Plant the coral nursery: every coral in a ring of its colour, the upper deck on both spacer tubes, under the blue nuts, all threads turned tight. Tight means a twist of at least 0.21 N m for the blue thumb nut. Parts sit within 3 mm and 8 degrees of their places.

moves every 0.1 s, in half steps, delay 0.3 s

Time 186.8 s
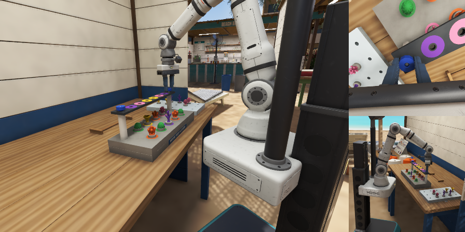C517 R489539480500600501412501452028e552435428

R498500500500624500500
R498500500500622502500
R498500500500622502500
R498500500500624500500
R498500500500624500500
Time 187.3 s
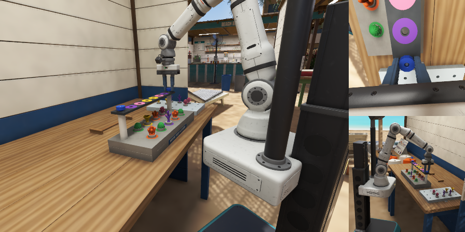C517 R489539480500600501412500548028e552435428

R498500500502624500500
R498500500500624500500
R498500500500596500500
R498500500502548500500
R498500500500514500500
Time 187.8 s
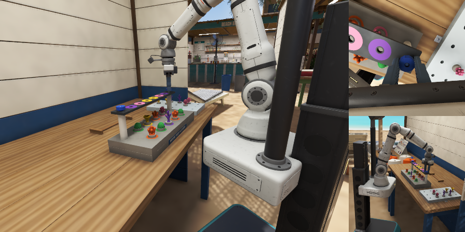C517 R489539480500600501515500599028e552435428

hold
hold
R498500500500498500511
hold
hold
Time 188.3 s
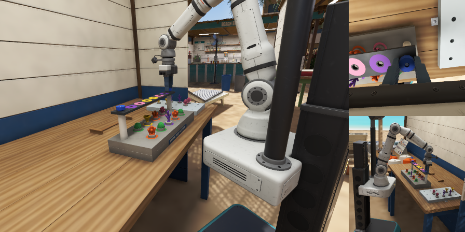C517 R489539480500600501546500589028e552435428

hold
hold
hold
R500500500500474500500
R502500500500428500500
R500500500500392500500
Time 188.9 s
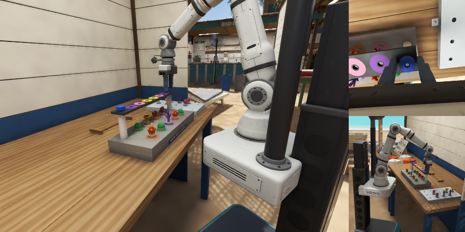C517 R489539480500600501545500589039e552435428

R500500500500378500500
R500500500500376500500
R500500500500378500500
R500498500500378500500
R500498500500378500500
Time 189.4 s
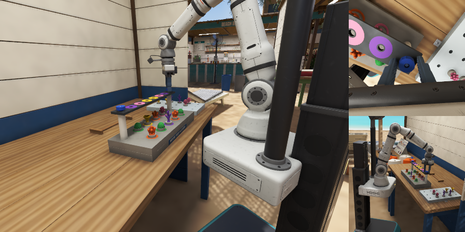C517 R489539480500600501470499595039e552436428

R502500500500378500500
R502500500500378500500
R500500500500376500500
R500500500500376500500
R500500498500378500500
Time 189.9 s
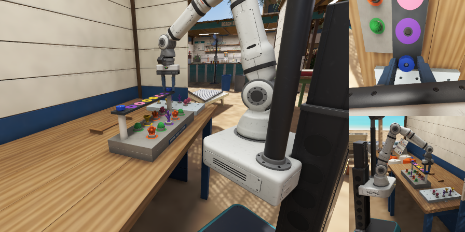C517 R489539480500600501401500516039e552435428

R500500500500378500500
R500498500500378500500
R500500500500378500500
R500500500500376500500
R500500500500376500500
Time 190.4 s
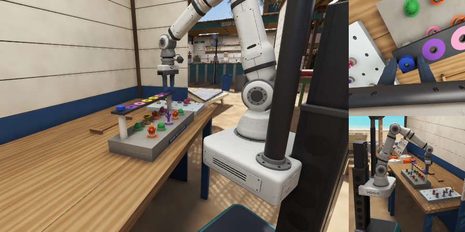C517 R489539480500600501442501419039e552435428

R500500500500378500500
R500500500500378500500
R500500500502378500500
R500498500502378500500
R500498500500376500500
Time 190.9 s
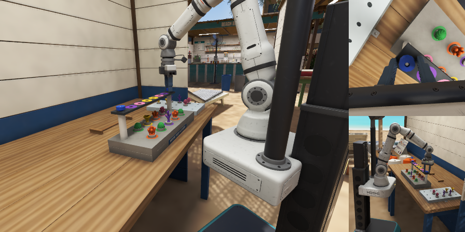C517 R489539480500600501547501411039e552435428

R500500500500376500500
R500500500500378500500
R500500498500378500500
R500500500500404500480
R500500500500450500500
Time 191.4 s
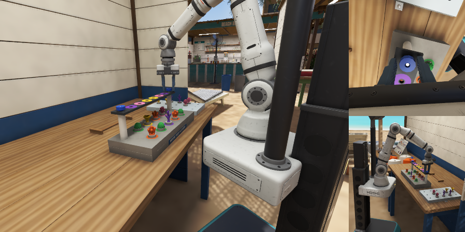C517 R489539480500600501599500513039e552435428

hold
hold
hold
hold
R498498500500528500500
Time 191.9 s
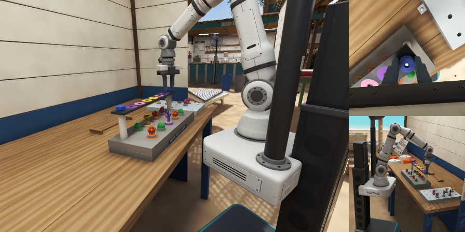C517 R489539480500600501584500555029e552435428

R498498500500574500500
R498498500500610500500
R498498500500622500500
R498498500502624500500
R498498500500626500500
R498498500500626500500
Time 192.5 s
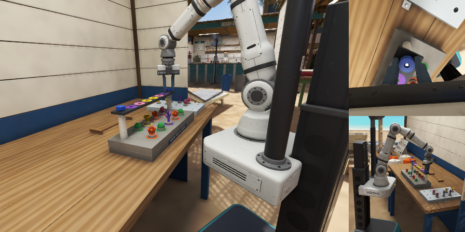C517 R489539480500600501600500503029e552436428

R498498500500626500500
R498498500500624500500
R498498500500624500500
R498498500500626500500
R498498500500626500500
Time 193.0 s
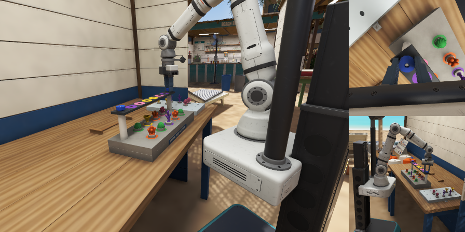C517 R489539480500600501547501412029e552435428

R498498500500624500500
R498498500500624500500
R498498500500626500500
R498498500500626500500
R498498500500626500500
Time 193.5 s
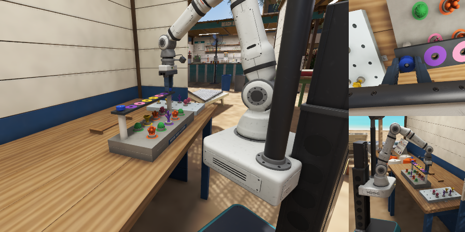C517 R489539480500600501434501425029e552436428

R498498500500624500500
R498498500500624500500
R498498500502624500500
R498498500502624500500
R500498500500624500500
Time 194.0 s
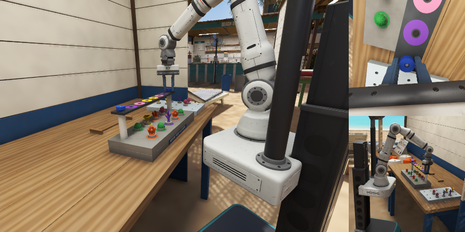C517 R489539480500600500401500515029e552436428

R500498500500624502500
R500498500500622502500
R500500500500622500500
R500500500500622500500
R500498500500596500500
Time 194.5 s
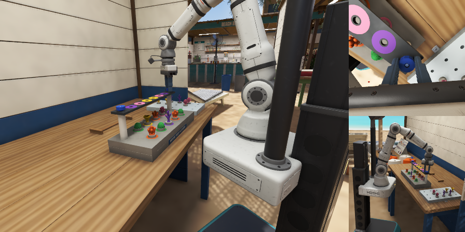C517 R489539480500600501481499598029e552435428

R500498500500550500500
hold
hold
hold
hold
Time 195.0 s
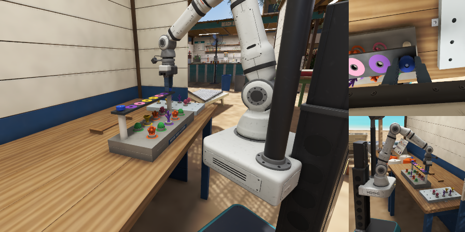C517 R489539480500600501545499589029e552435428

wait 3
R500496500500500500510
hold
hold
R500500498
R500502498500474500500
R500500500500426500500
R500500500500392500500
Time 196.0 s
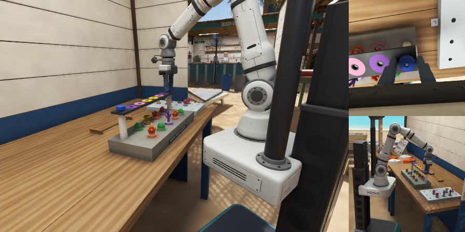C517 R489539480499600501545499589039e552435428

R500500500500380500500
R500500500500378500500
R500498500500376500500
R500500500500376500500
R500500500500378500500
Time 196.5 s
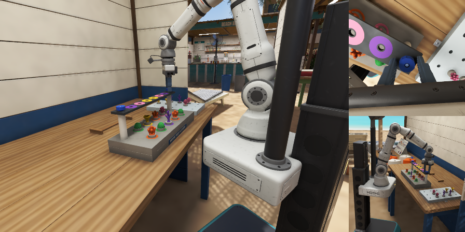C517 R489539480499600501470499595039e552435428

R500500500500378500500
R502500500500378500500
R502500500500378500500
R500498500500378500500
R500498500500376500500
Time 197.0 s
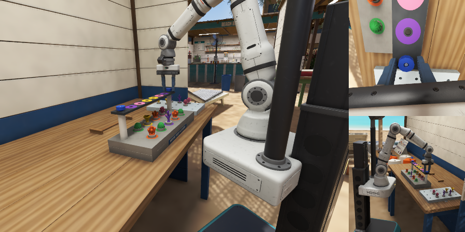C517 R489539480500600501400500504039e552435428

R500500498500376500500
R500500500500378500500
R500500500502378500500
R500500500502378500500
R500500498500376500500
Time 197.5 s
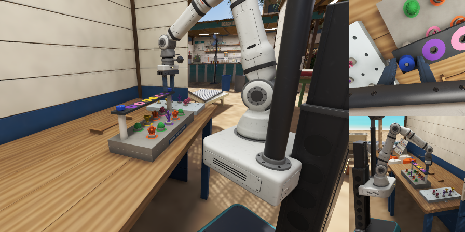C517 R489539480500600500442500418039e552435428

R500500500500376500500
R500500502500378500500
R500498500500378500500
R500498500500378500500
R500500500502378500500
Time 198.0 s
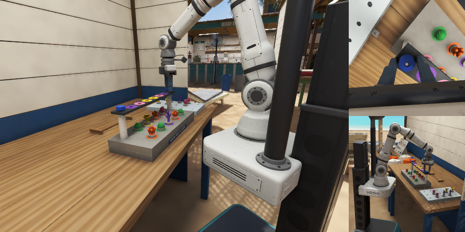C517 R489539480500600501557501418039e552435428

R500500500502378500500
R500500498500376500500
R500500500500376500500
R500500500500404500479
R500500500500452500500
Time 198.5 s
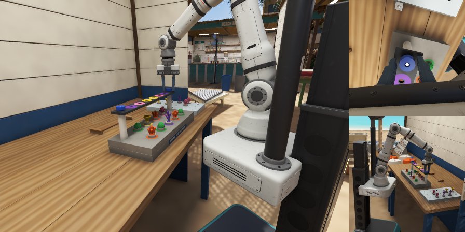C517 R489539480500600501599500514039e552435428

R500500500500486500500
hold
hold
hold
R498498500500528500500
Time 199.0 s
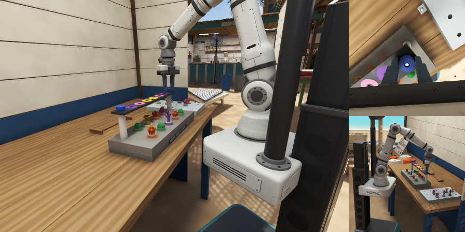C517 R489539480500600501584500555030e552435428

R498498500500574500500
R498498500500610500500
R498498500500622500500
R498500500500624500500
R498500500500624500500
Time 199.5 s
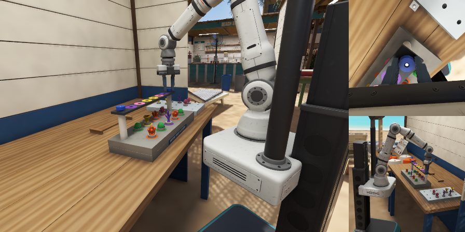C517 R489539480500600501597500524029e552435428

R498500500500624500500
R498500500500626500500
R498500500500626500500
R498500500500624500500
R498500500500624500500
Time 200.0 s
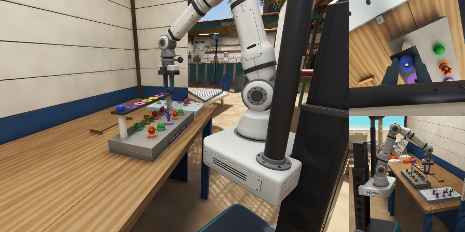C517 R489539480500600501557501418029e552435428

R498500500500626500500
R498500500500626500500
R498500500500624500500
R498500500500624500500
R498500500500624500500
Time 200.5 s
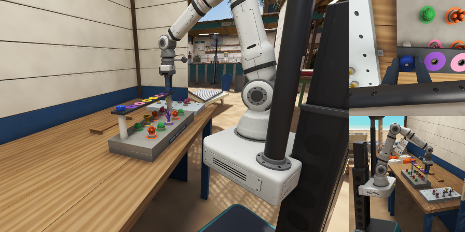C517 R489539480500600501451501413029e552435428

R498500500500624500500
R498500500500626500500
R498500500500626500500
R498500500500624500500
R498500500500624500500
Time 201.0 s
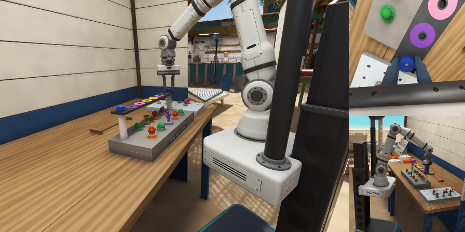C517 R489539480500600501400500504029e552436428

R498500500500626500500
R498500500500626500500
R500500500500624500500
R500500500500624500500
R500500500500624500500
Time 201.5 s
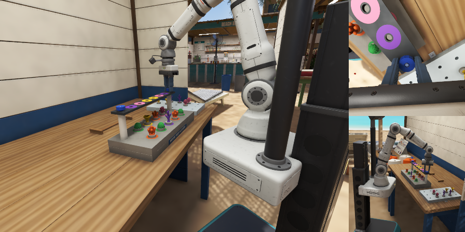C517 R489539480500600501450499586029e552436428

R500500500500598500500
R498500500500550500500
hold
hold
R498500500500500500510
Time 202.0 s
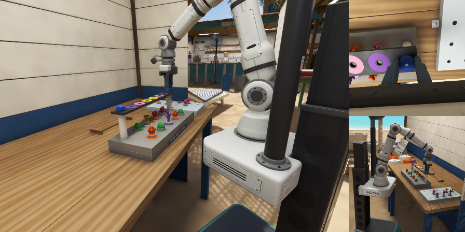C517 R489539480500600501545499589029e552435428

R498500500500500500509
hold
hold
R502498500500492500500
R502498500500452500500
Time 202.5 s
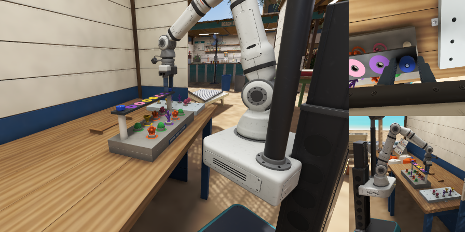C517 R489539480500600501546499589038e552436428

R500500500500408500500
R500500500500386500500
R500500500500382500500
R500498500500382500500
R500500498500382500500
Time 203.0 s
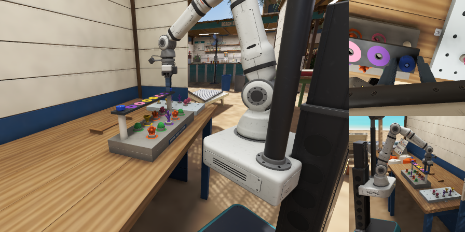C517 R489539480500600501504499600038e552436428

R500500500500380500500
R500500500500380500500
R500500500500382500500
R500500500500382500500
R500498500500382500500
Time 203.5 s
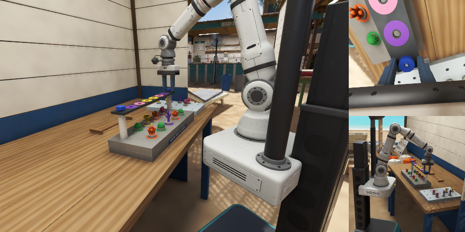C517 R489539480500600501414499551038e552435428

R500498500500382500500
R500500500500382500500
R500500500500380500500
R502500500500380500500
R502500500500382500500
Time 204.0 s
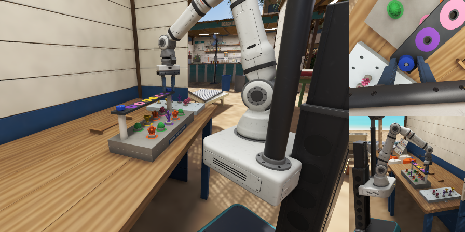C517 R489539480500600501420500441038e552435428

R500500500500382500500
R500500500500382500500
R500500500502382500500
R500500500502382500500
R500498498500380500500
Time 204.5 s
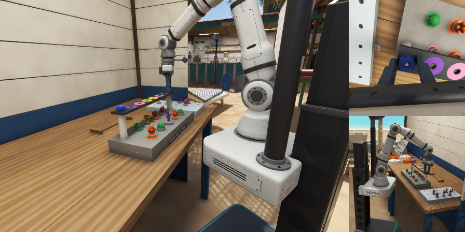C517 R489539480500600500514500401038e552436428

R500500500500388500480
R500500500500430500500
R500500500500472500500
hold
hold
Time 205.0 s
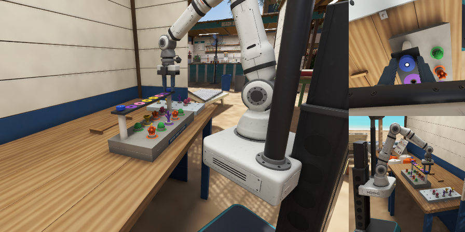C517 R489539480500600501588501453038e552435428

hold
R500500500500508500500
R500500500500544500500
R500500500500584500500
R500500500500604500500
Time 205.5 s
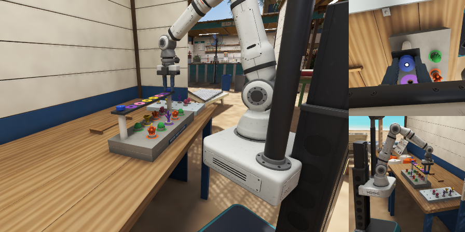C517 R489539480500600501589500455029e552436428

R500500500500606500500
R500500500500608500500
R500500500500608500500
R500500500500608500500
R500500500500608500500
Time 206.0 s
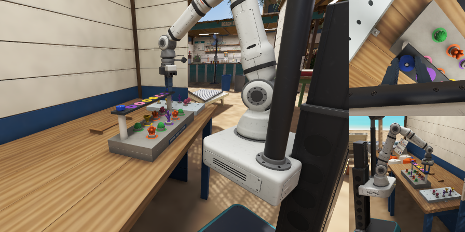C517 R489539480500600501522501402029e552435428

R500500500500608500500
R500500500500608500500
R500500500500608500500
R500500498500608500500
R500500498500608500500
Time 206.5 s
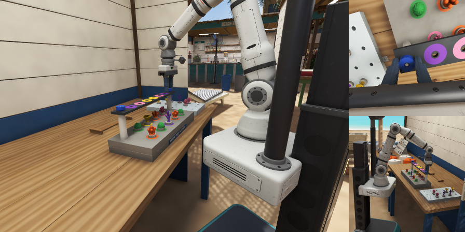C517 R489539480500600501439501421029e552435428

R499500498498602500500
R498500500500566500500
hold
R500500500500504500500
hold
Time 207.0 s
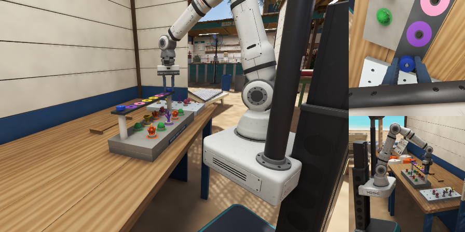C517 R489539480500600501400500503028e552436428

R500500500500506500500
R500500500500528500500
R498500500500554500500
R500500500500570500500
R500500500500574502500
R500500500500574502500
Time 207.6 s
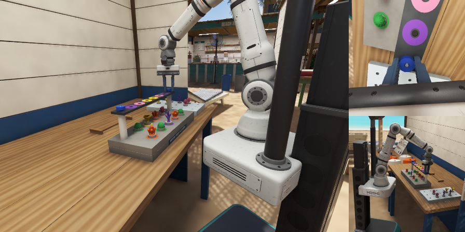C517 R489539480500600501401500512027e552436428

R500500500500572500500
R500500500500572500500
R500500500500572500500
R500498500500572500500
R500498500500564500500
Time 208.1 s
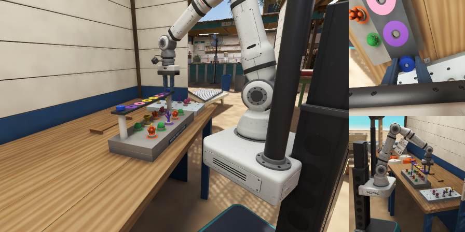C517 R489540480500600501430499572030e552435428

R500500500500542500500
R500500500500518500500
hold
hold
hold
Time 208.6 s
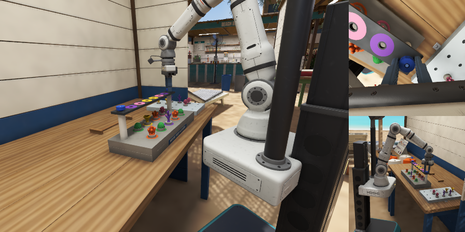C517 R489539480500600501473499596029e552436428

hold
hold
R500502500
hold
hold
R500502500500502500513
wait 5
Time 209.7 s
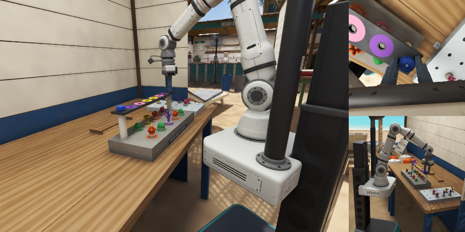C517 R489540480500600501474499597040e552436428

hold
hold
R500498500500500500476
hold
hold
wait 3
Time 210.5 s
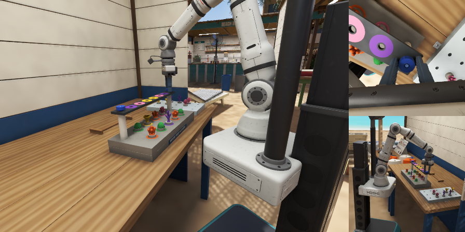C517 R489540480500600501474499597030e552436428

R500500500500510500500
R500500500500528500500
R500500500500544500500
R500500500500550500500
R500500500500540500500
R502500500500522500500
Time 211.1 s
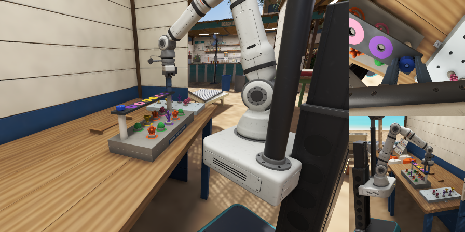C517 R489540480500600501482499598030e552436428

hold
hold
R500500500500532500500
R500500500500560500500
R500500500500548500500
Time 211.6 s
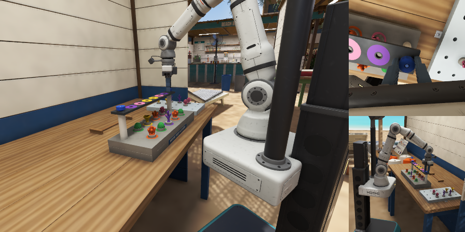C517 R489540480499600501509499600029e552436428

hold
R500500498500506500500
hold
R500500498500504500514
hold
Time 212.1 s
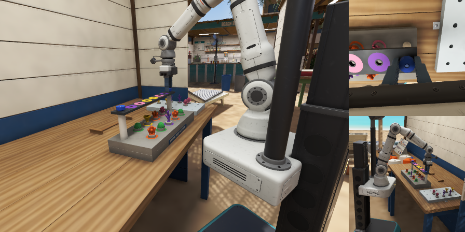C517 R489540480499600501536499593028e552436428

hold
hold
R500500500500500500500
hold
hold
R500482500
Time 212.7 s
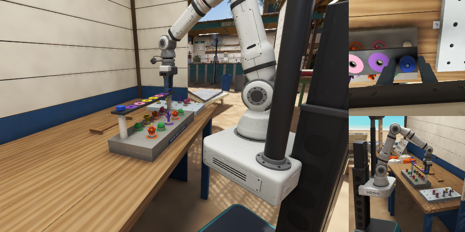C517 R489540480499600501537499593042e552436428

R501462504500498500500
R504446517500488500500
R510446535500476500500
R514462563500460500500
R519486585500446500500
R522510600500438500500
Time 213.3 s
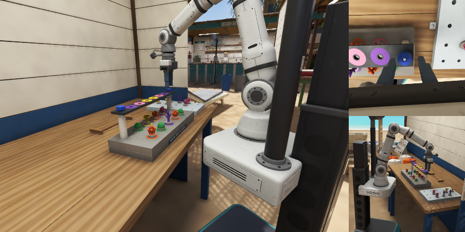C517 R489532482499600501532499595042e554435427

R524524600500434500500
R524534598500434498500
R522540598502436499500
R521544595502436500500
R521544593502438500500
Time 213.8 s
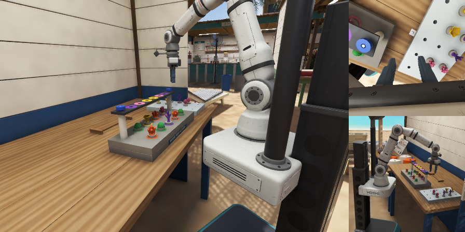C517 R496532508500600500476500597042e550439440

R521546593500438500500
R521550593500440500500
R522550589502442500500
R520546583502444500500
R515536565502456500500
